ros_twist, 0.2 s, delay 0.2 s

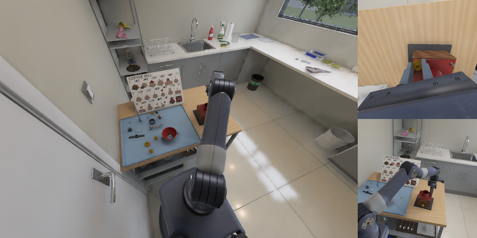R 581 -380 106, -1 0 -100, -99 -17 1, 23. Base. Camera 13 123 748, 60 -24 -77, -38 -93 0

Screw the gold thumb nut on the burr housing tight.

twist: {linear: {x: 0.004, y: 0.002, z: -0.001}, angular: {x: -0.01, y: 0.00, z: -2.05}}
gripper: {position: 0.013}
cmd_vel: {linear: {x: 0.000, y: 0.000}, angular: {z: 0.00}}
